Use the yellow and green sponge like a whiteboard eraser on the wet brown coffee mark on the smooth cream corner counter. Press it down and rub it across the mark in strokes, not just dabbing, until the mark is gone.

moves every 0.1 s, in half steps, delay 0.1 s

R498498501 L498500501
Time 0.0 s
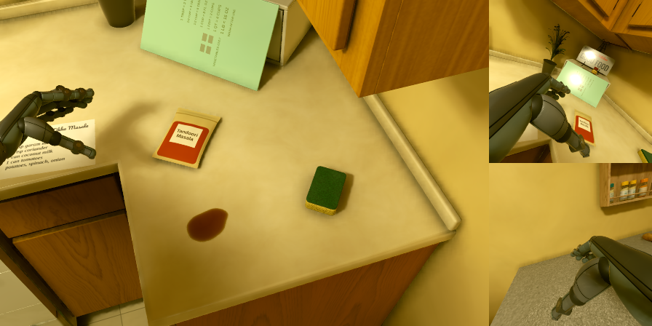C553 R567668158533567566594480473114t518487647i525624648m505625649r485625645l467623622e445639099 L425670400585547523519512403114t518513647i525376648m505376649r485375645l467377622e300650361

L510498505503502501500
L529498509503504503500
L561498514507508506500
L592498519508512510500
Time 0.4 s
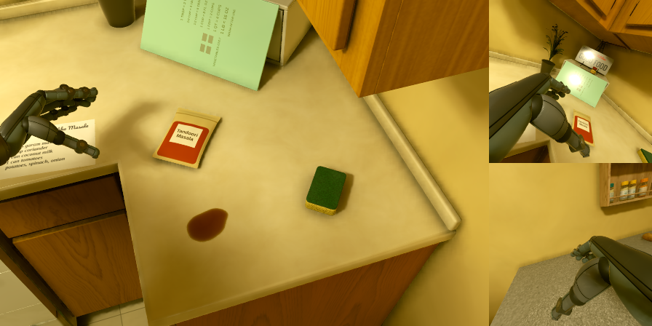C553 R567668158533567566594480473114t518487647i525624648m505625649r485625645l467623622e445639099 L428669401585547522518513403114t518513647i525376648m505376649r485375645l467377622e302651362

L617498517507516514500
L630498512506518517500
L634500504505518519500
R496496500 L635500495503516520500
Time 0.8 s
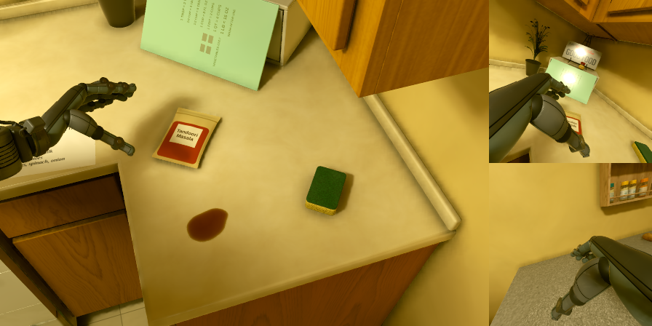C553 R568668158533567566594480473114t518487647i525624648m505625649r485625645l467623622e445639099 L447670403583553517508518402114t518513647i525376648m505375649r485375645l467377622e318661368

L634500489501516521500
L635504484501516519500
L634508482501518519500
R498498501 L632516483500518517500
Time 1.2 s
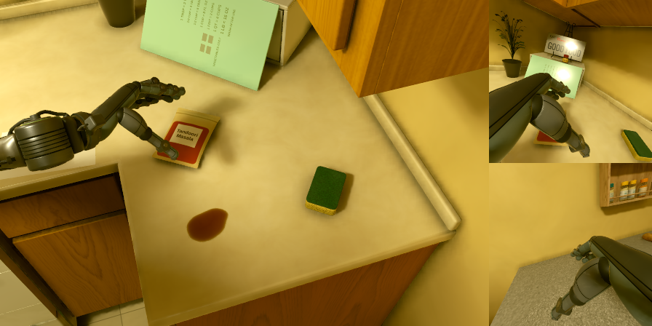C553 R567668158533567566594480473114t518487647i525624648m505625649r485625645l467623622e445639099 L470671401578562510497520402114t518513647i525376648m505375649r485375645l467377622e343673370

L632522481502518516500
L629530480501516515500
L628534476501516515500
L625536475502516512500
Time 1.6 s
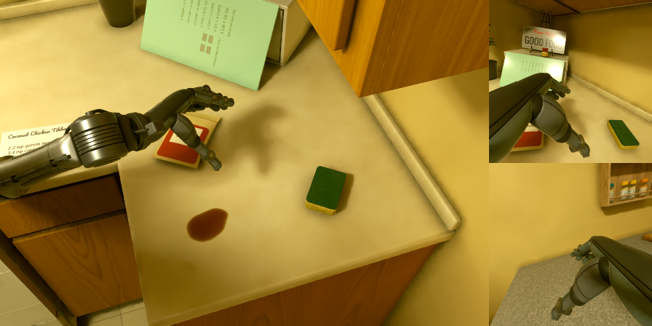C553 R568668158533567566594480473114t518487647i525624648m505625649r485625645l467623622e445639099 L492676398572570503486519403114t518513647i525376648m505375649r485375645l467377622e368680366

L624538473502516512500
L624540473503516509500
L623540474503516509500
L620538473503516508500
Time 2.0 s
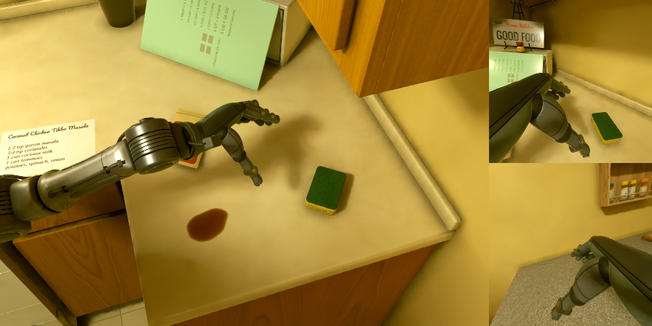C553 R568668158533567566594480473114t518487647i525624648m505625649r485625645l467623622e445639099 L513682393567574497475519405114t518513647i525376648m505375649r485375645l467377622e389682359

L606534476503514508500
L586528479502512506500
L557518487
L528508494
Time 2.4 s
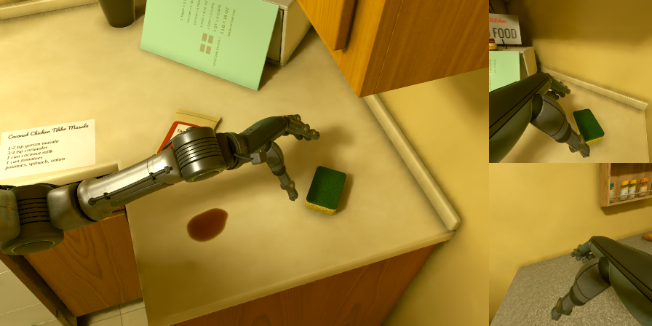C553 R568668158533567566594480473114t518487647i525624648m505625649r485625645l467623622e444639098 L531688389563577493466519408114t518513647i525376648m505375649r485375645l467377622e405681354

hold
hold
hold
hold
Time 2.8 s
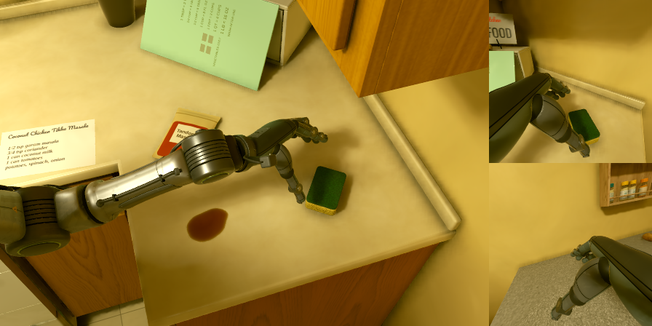C553 R567668158533567566594480473114t518487647i525624648m505625649r485625645l467623622e444639098 L533688388563577493465519408114t518513647i525376648m505375649r485375645l467377622e409680352

hold
hold
L495500504
L493498505
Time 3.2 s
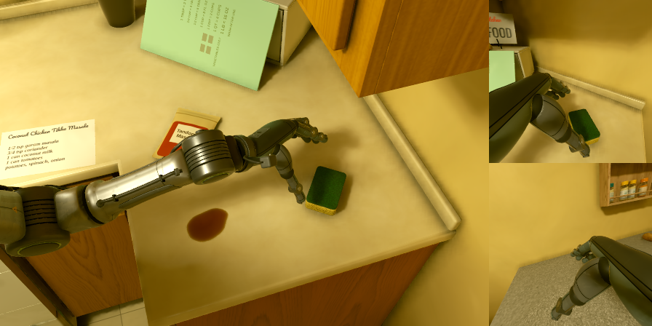C553 R568668158533567566594480473114t518487647i525624648m505625649r485625645l467623622e444639098 L533689388563577493466519408114t518513647i525376648m505375649r485375645l467377622e409680352

hold
hold
hold
L500500500
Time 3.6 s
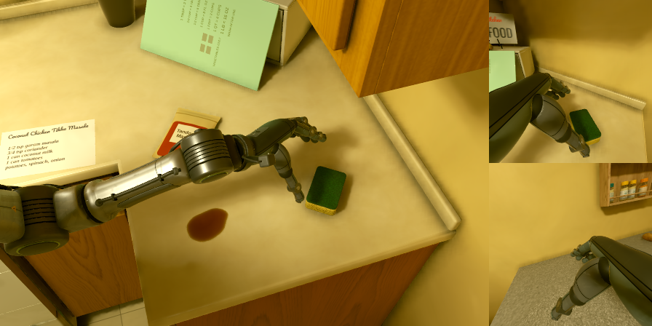C553 R567668158533567566594480473114t518487647i525624648m505625649r485625645l467623622e444639098 L532689388563577493466519408114t518513647i525376648m505375649r485375645l467377622e408680353

L508508499r500501500
L520520497t500499500i500502500m500502500r500502500l500501501
L534536494t500496501i500502501m500501500
L543548490t500499500m500501500
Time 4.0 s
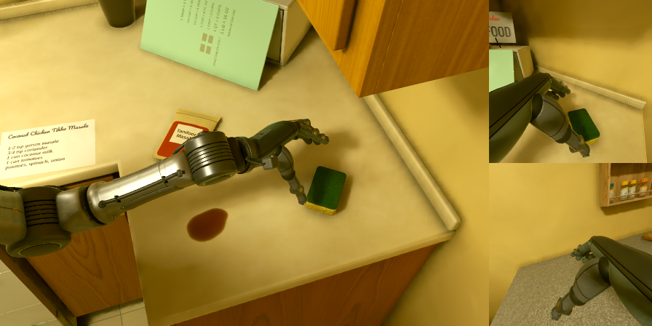C553 R567668158533567566594480473114t518487647i525624648m505625649r485625645l467623622e444639098 L535691388563577493466519408114t518512647i525378649m505376649r485376645l467378623e409680352

L543554490t500499500i500501500m500502500r500501500l500501501
L538554492t500499500i500502500m500503500r500502500
L526550497500500500500i500501500
L516542498
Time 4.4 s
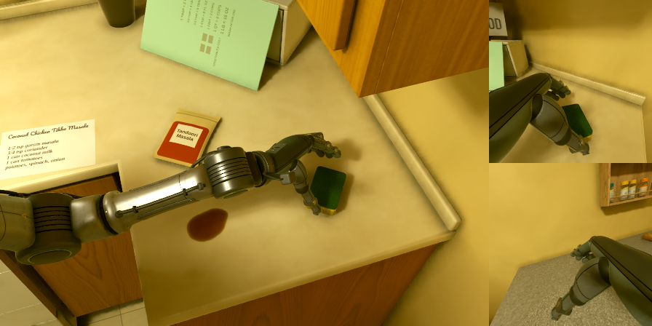C553 R568668158533567566594480473114t518487647i525624648m505625649r485625645l467623622e444639098 L542700387563578493465519408112t518510647i525380649m505379649r485378645l467380624e415679348

L508526499
L502512499
hold
L498500501t500497500i500502500m500502500r500502500l500502501
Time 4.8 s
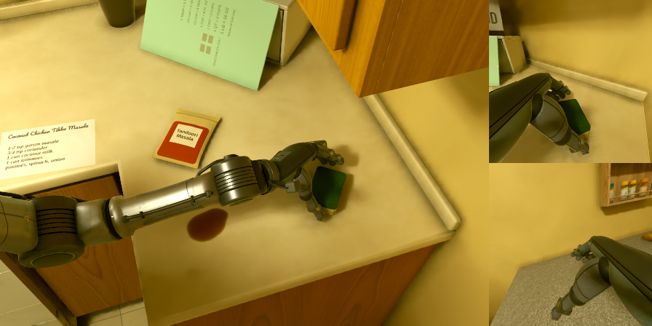C553 R567668158533567566594480473114t518487647i525624648m505625649r485625645l467623622e444639098 L544704386563578492465519408112t518509648i525379649m505379649r485378645l467381624e417679347

Lt500493500i500506500m500505500r500505500l500505502
Lt500490500i500509500m500508500r500508500
Lt500494500i500510500m500510500r500510500l500504502
Lt500494500i500505500m500505500r500505500l499502501
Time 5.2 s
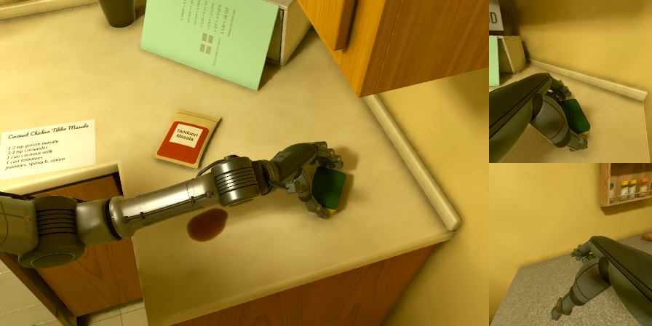C553 R567668158533567566594480473114t518487647i525624648m505625649r485625645l467623622e444639098 L544704386563578493465519408096t518501648i525387649m505386649r485385645l468389628e417679347

Li500504500m500505500r500505500
Lt500488501i500504501m500502500r500506500l500503501
Lt500479500i500509501m500505500l500503501
Lt500479500i500509500m500505500r500505500l500503501
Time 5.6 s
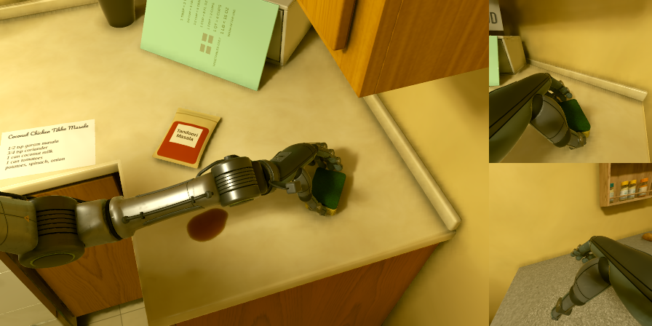C553 R567668158533567566594480473114t518487647i525624648m505625649r485625645l467623622e444639098 L544704386563578493465519408084t519494648i525394650m505391649r485392645l467392629e417679347

Lt500489500i500505500m500504500r500505500l500503501
Lt499494499i500503499m500506500r500508500l500506500
Lt499497500m500507500r500509500l500507500
Lt498498500m500506500r500508500
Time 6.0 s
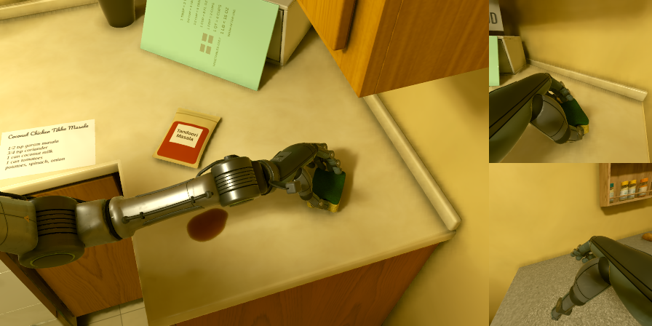C553 R567668158533567566594480473114t518487647i525624648m505625649r485625645l467623622e444639098 L544704386563578493465519408068t520483648i525402649m505394649r485396645l467398630e417679347

Lm500505500r500508500l500503500
Lt498498499
Lt499498499m500503500
Lt499498499i500499500r500501500
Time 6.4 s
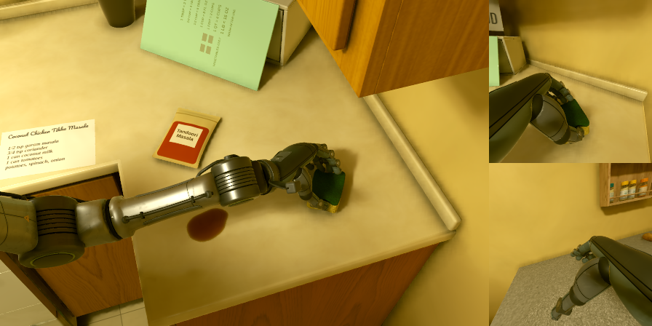C553 R567668158533567566594480473114t518487647i525624648m505625649r485625645l467623622e444639098 L544704386563578493465519408068t519486648i525402649m505397649r485401645l467402630e417679347

L494492500t499498500
L488478496
L475460490500504500500r500501500
L460446483500508500500t499497500r501500500
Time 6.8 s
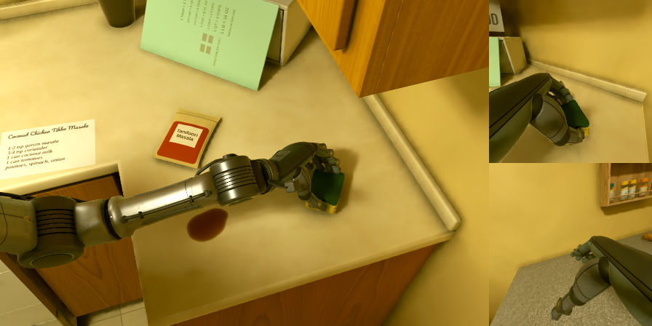C553 R568668158533567566594480473114t518487647i525624648m505625649r485625645l467623622e444639098 L543703386563578493465519408070t519488648i525401649m505398649r485400645l467402630e416679347

L444446476500516500500
L429460469500526500500
L418476464499534498500r499500500
L409490461497542499500
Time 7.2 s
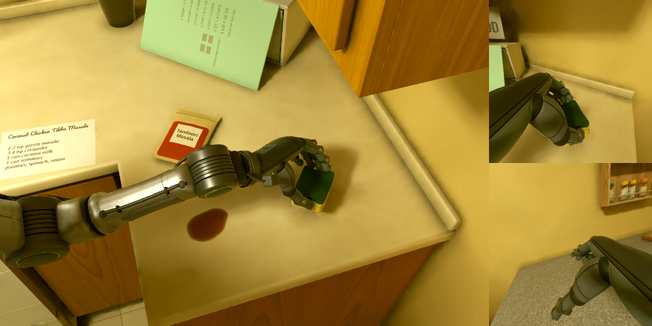C553 R567668158533567566594480473114t518487647i525624648m505625649r485625645l467623622e444639098 L534695381561578487457519412070t519488648i525401649m505398649r486398645l467402630e409682348

L404496459497546499500
L401498456498548501500r501500500
L400500454500548500500r501500500
L397504453500548500500
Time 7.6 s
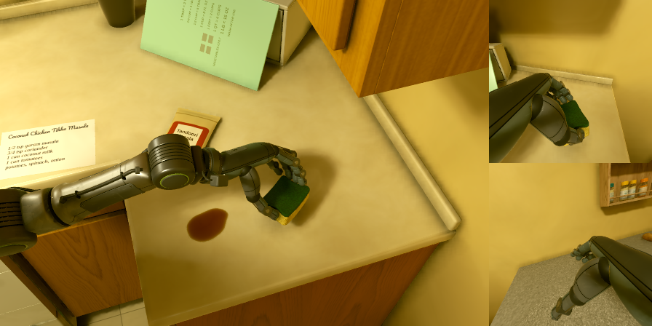C553 R567668158533567566594480473114t518487647i525624648m505625649r485625645l467623622e444639098 L519694374556578472437519425070t519488648i525401649m505398649r485397645l467402630e392684354

L400512454497542499500
L402524455497534499500r499500500
L415532461497524499500
L433534469
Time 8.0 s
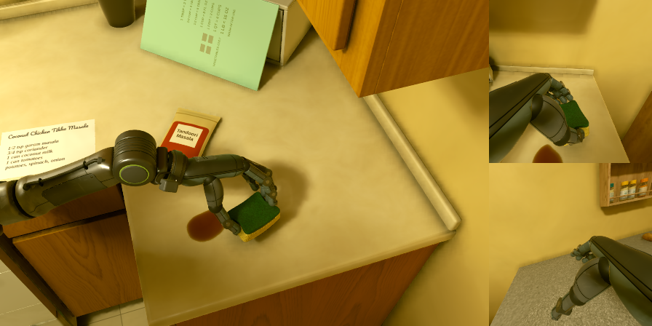C553 R567668158533567566594480473114t518487647i525624648m505625649r485625645l467623622e444639099 L503697365549578461422520441070t519488648i525401649m505398649r485396645l467402630e376684358

L454528481498508501500r501500500
hold
hold
L496502500
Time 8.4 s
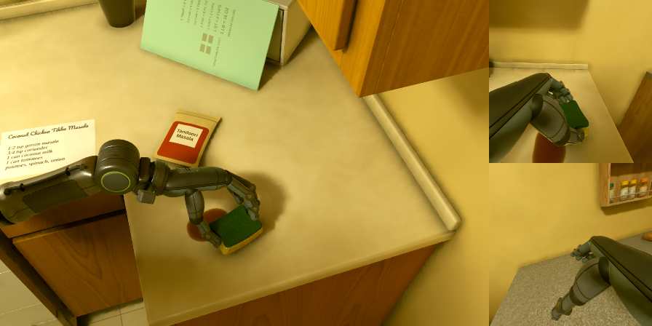C553 R567668158533567566594480473114t518487647i525624648m505625649r485625645l467623622e445639099 L495701361547578458419519444071t519488648i525401649m505398649r485395645l467402630e367685356

hold
Lr499500500
hold
hold
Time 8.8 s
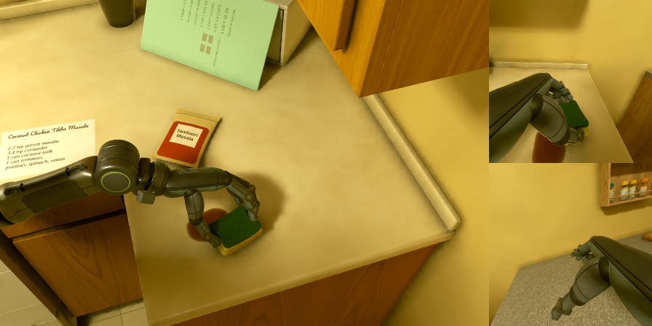C553 R567668158533567566594480473114t518487647i525624648m505625649r485625645l467623622e445639099 L495701361547578458419519445071t519488648i525401649m505398649r485394645l467402630e366685356

L499508503r501500500
L499518503
L498526501
L495528504
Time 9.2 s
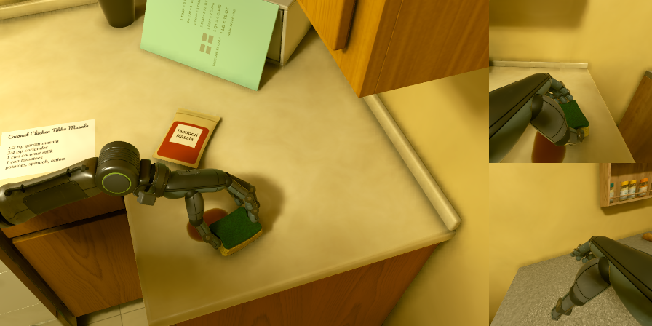C553 R567668158533567566594480473114t518487647i525624648m505625649r485625645l467623622e445639099 L495703361547578458419519445071t518488648i525401649m505398649r485393645l467402630e366685355

L488520513
L478512527r499500500
L463506550
L450504572
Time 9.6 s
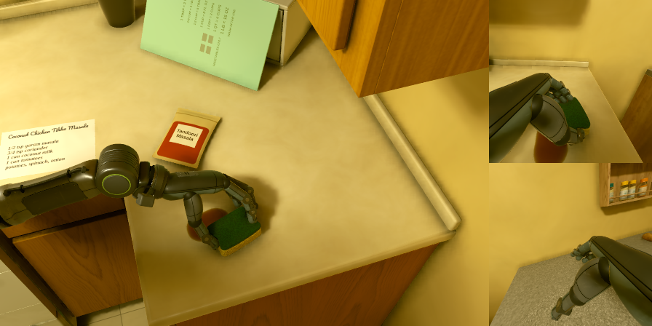C553 R567668157533567566594480473114t518487647i525624648m505625649r485625645l467623622e445639099 L494706363547577458419519445071t519488648i525401649m505397649r485392645l467402630e365685355

L440504586
L437502589
L447502577
L461502557
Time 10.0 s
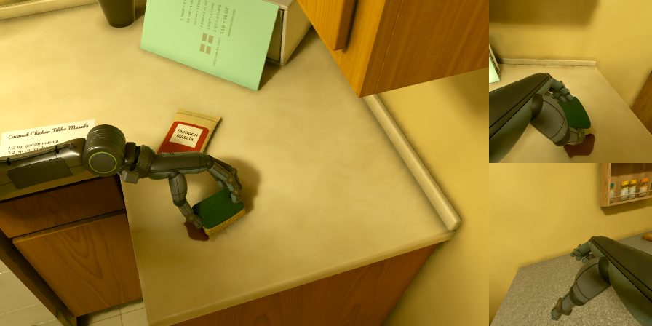C553 R567668158533567566594480473114t518487647i525624648m505625649r485625645l467623622e445639099 L485706376547577458419519445072t519488648i525401649m505396649r485392645l467402630e356678366

L480502522
L498502488
L517502453
L532500426
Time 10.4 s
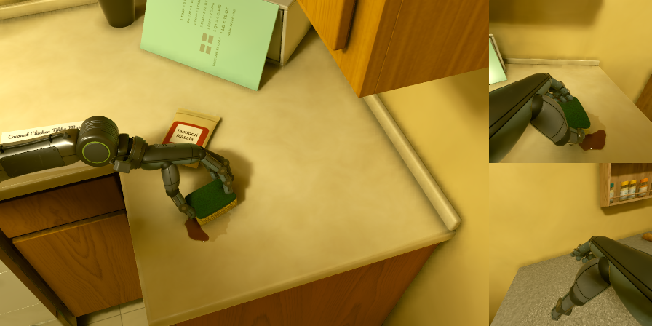C553 R567668158533567566594480473114t518487647i525624648m505625649r485625645l467623622e445639099 L482706379547577458419519445072t519488648i525401649m505396649r485392645l467402630e352674371

L543500409
L548500405
L540500419
L527500439
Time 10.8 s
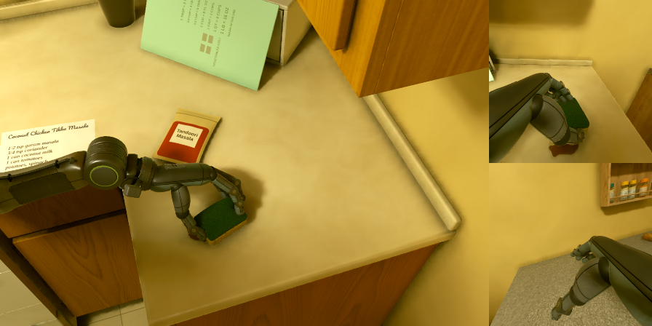C553 R567668158533567566594480473114t518487647i525624648m505625649r485625645l467623622e445639099 L489706366547578458419519444072t519488648i525401649m505396649r484392645l467402630e358682360

L502500471
L480502503
L456502537
L441502560
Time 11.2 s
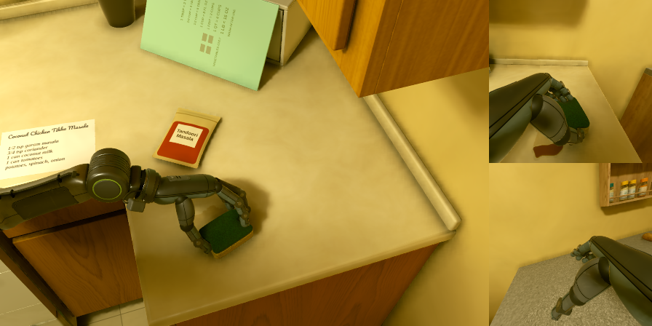C553 R568668158533567566594480473114t518487647i525624648m505625649r485625645l467623622e445639099 L490706361547578458419519445072t519488648i525401649m505396649r484392645l467402630e361685353

L430502577r501500500
L427502580
L436502570
L450502550
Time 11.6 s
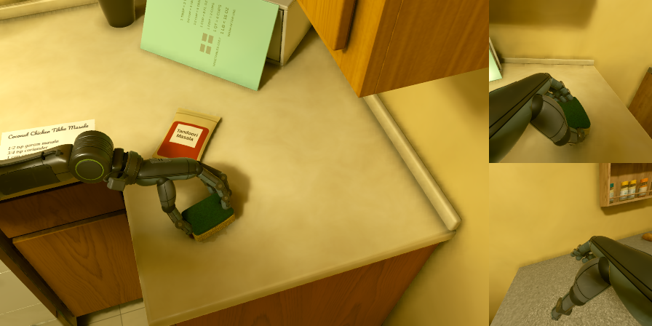C553 R567668158533567566594480473114t518487647i525624648m505625649r485625645l467623622e445639099 L481706371547577458419519445072t519488648i525401649m505396649r485391645l467402630e351678364

L472502517
L494502485
L516500451
L532502426
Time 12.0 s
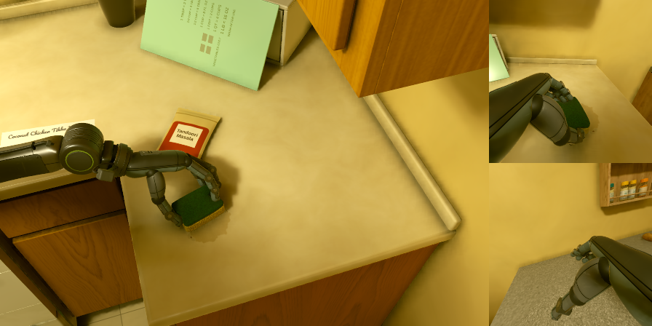C553 R567668158533567566594480473114t518487647i525624648m505625649r485625645l467623622e445639099 L476706375547577458419519445072t519488648i525401649m505396649r485391644l467402630e345674368

L543500409
L546500406
L539500420
L527500439
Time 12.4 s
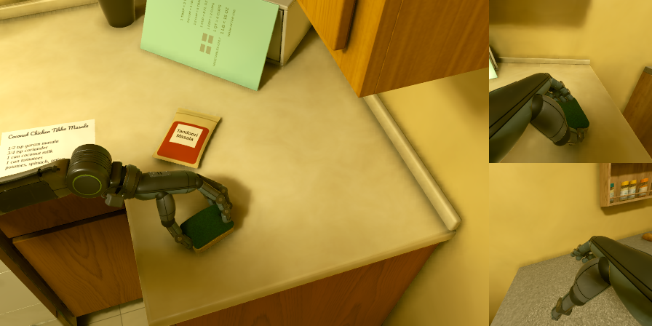C553 R567668158533567566594480473114t518487647i525624648m505625649r485625645l467623622e445639099 L482706361547578458419519444072t519488648i525401649m505396649r485391644l467402630e352682356

L504500471
L482500502
L458502537
L440502563
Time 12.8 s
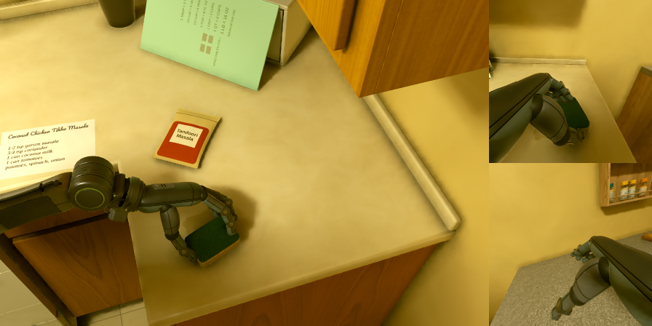C553 R568668158533567566594480473114t518487647i525624648m505625649r485625645l467623622e445639099 L483706357547578458419519445072t519488648i525401649m505396649r485391644l467402630e355686349

L428502578
L428502582
L438502568
L452502550
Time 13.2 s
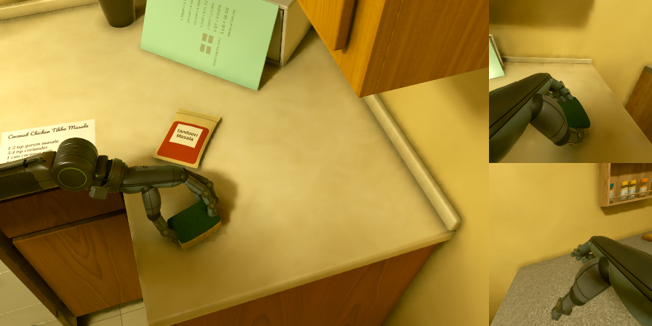C553 R567668158533567566594480473114t518487647i525624648m505625649r485625645l467623622e445639099 L473706368547577458419519445072t519488648i525401649m505396649r485391645l467402630e344678361

R498498501 L475502518
L500502489
L525502457
L542502433
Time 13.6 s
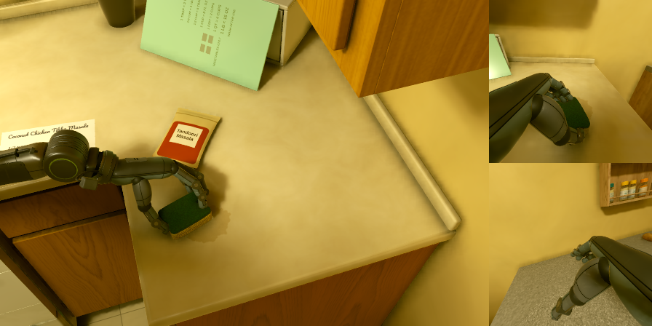C553 R567668158533567566594480473114t518487647i525624648m505625649r485625645l467623622e445639099 L470706371547577458419519445072t519488648i525401649m505396649r485391644l467402630e339674365

L555500418
L557500413
R498498501 L550500426
L537500444
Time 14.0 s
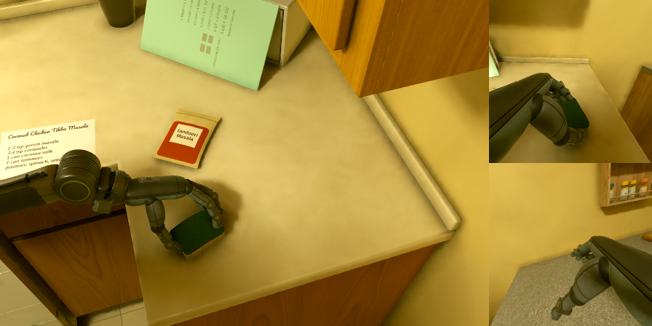C553 R567668158533567566594480473114t518487647i525624648m505625649r485625645l467623622e445639099 L478706358547578458419519444072t519488648i525401649m505396649r485391644l467402630e347682353

L522500466
hold
hold
hold
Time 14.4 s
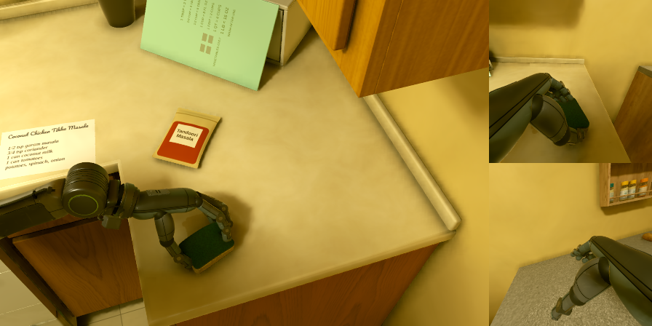C553 R567668158533567566594480473114t518487647i525624648m505625649r485625645l467623622e445639099 L482706353547578458419519445071t519488648i525401649m505396649r485391644l467402630e353687345

hold
R498498501
L503494503
L511480507
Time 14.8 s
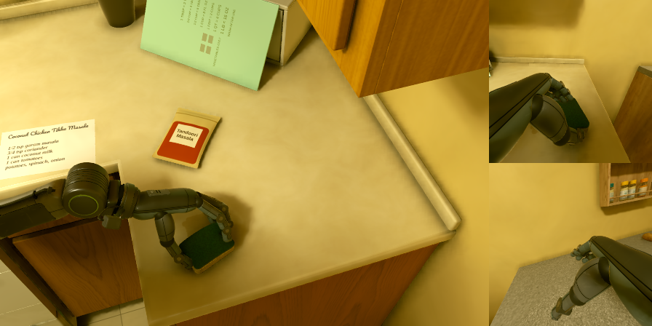C553 R567668158533567566594480473114t518487647i525624648m505625649r485625645l467623622e445639099 L482706353547578458419519445071t519488648i525401649m505396649r485391644l467402630e353687345

L527462516500498500500
L546442526500496500500
L565438538500490500500
L583446546500482500500
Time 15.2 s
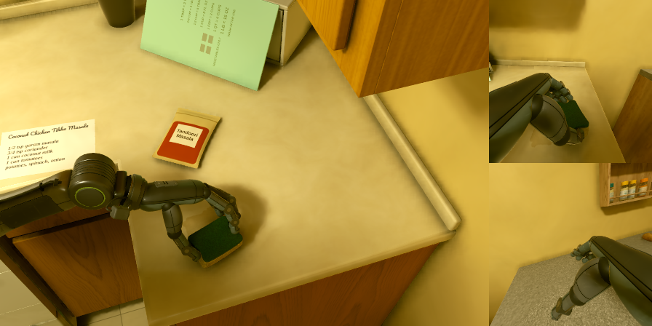C553 R567668158533567566594480473114t518487647i525624648m505625649r485625645l467623622e445639099 L487700355547578458420519444071t518488648i525401649m505397649r485391645l467402630e357686349

L597464554500472500500
L606480557501464497500
L611490559501460497500
L612496561502458499500
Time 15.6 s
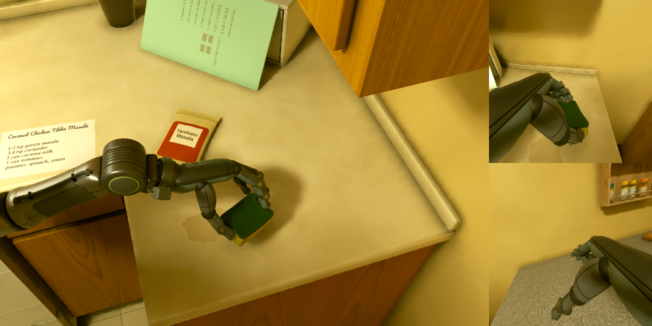C553 R568668158533567566594480473114t518487647i525624648m505625649r485625645l467623622e445639099 L504694364553577466429519432071t518488648i525401649m505397649r485391645l467402630e373686353

L614498560502456499500
L614498560502456499500
L613502558502458499500
L608508556502460499500
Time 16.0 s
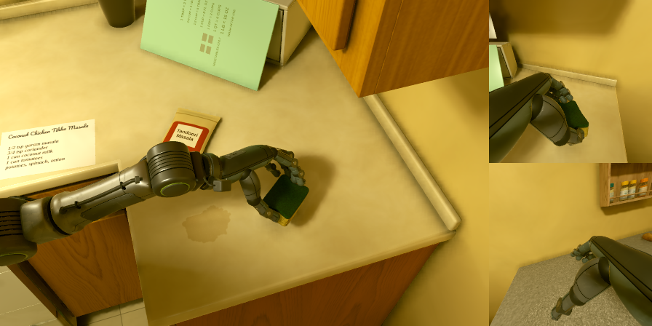C553 R567668158533567566594480473114t518487647i525624648m505625649r485625645l467623622e445639099 L523694375560577479447519417071t518488648i525401649m505397649r485391645l467402630e393685350

L598520551502466499500
L582534542502474499500
L562544535502484499500
L541548525500490500500
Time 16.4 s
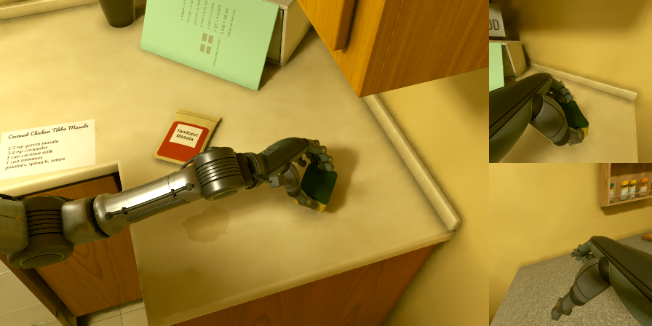C553 R568668158533567566594480473114t518487647i525624648m505625649r485625645l467623622e444639098 L538697383562577489461519410071t518488648i525401649m505397649r485391645l467402630e411681348

L525538514
L509524507
hold
hold
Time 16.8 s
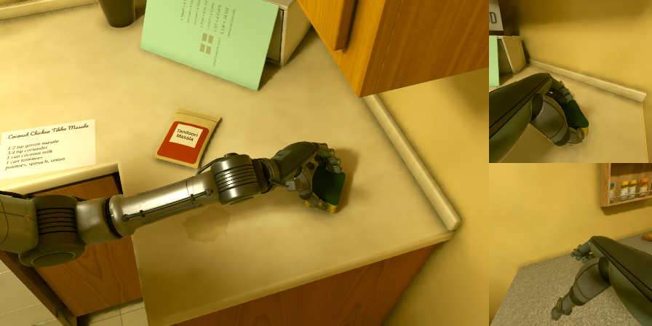C553 R567668158533567566594480473114t518487647i525624648m505625649r485625645l467623622e444639098 L544704386563577492465519408071t518488648i525401649m505397649r485391645l467402630e417679347

hold
hold
Lt500499501i500498501m500500499r500499500l500498500
Lt500509501i500490502m500492500r500494501l500492499
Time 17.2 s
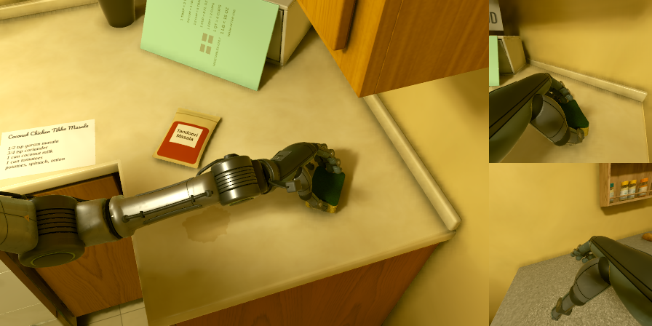C553 R567668158533567566594480473114t518487647i525624648m505625649r485625645l467623622e444639098 L544704386563577492465519408071t518488648i525401649m505397649r485391645l467402630e417679347

Lt500519500i500480500m500484500r500488500l500481495
Lt500520499i500480499m500483500r500488500l500480493
Lt500514498m500488499
Lm500495500l500494497
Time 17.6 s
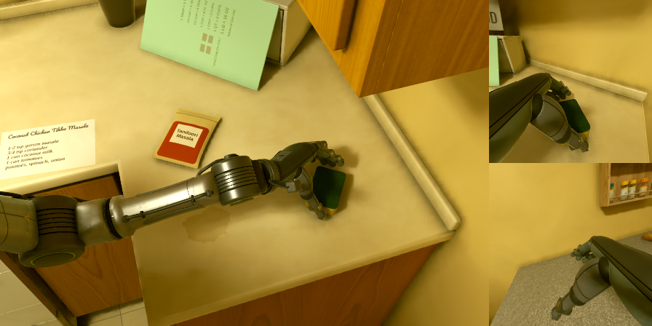C553 R567668158533567566594480473114t518487647i525624648m505625649r485625645l467623622e444639098 L544704386563578492465519408106t518506649i525382650m505382649r485380645l467385626e417679347

Lt500501500
hold
L499490503t500501500i500499500m500499500r500498500l500498500
L499474503
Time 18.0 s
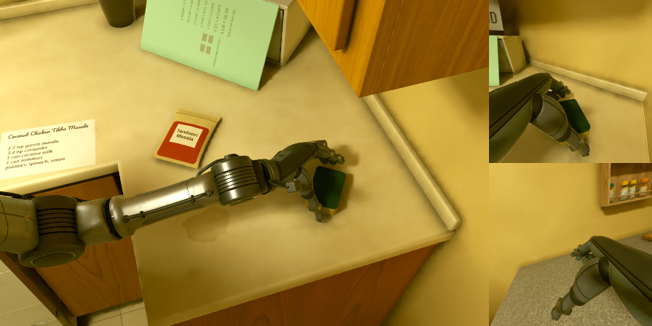C553 R567668158533567566594480473114t518487647i525624648m505625649r485625645l467623622e444639098 L544704386563578492465519408114t518512647i525377649m505377649r485377645l467379623e417679347

L496448501i500499500m500498500r500498500
L491424499
L478410493
L460406485
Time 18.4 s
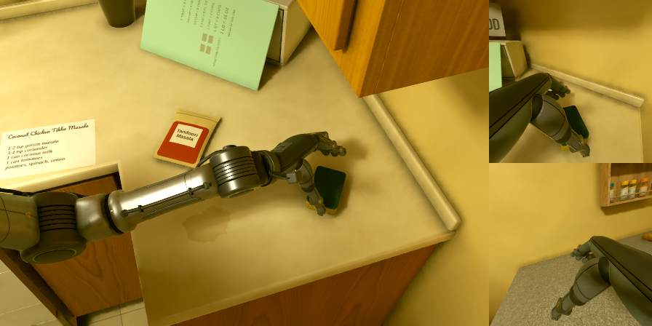C553 R568668158533567566594480473114t518487647i525624648m505625649r485625645l467623622e444639098 L543696386563577492466519408114t518512647i525376649m504375649r485375645l467378623e417678348

L440408477i500501500m500501500r500501500
L426412472
L428422471t500499500m500502499r500502500l499500500
L438440476
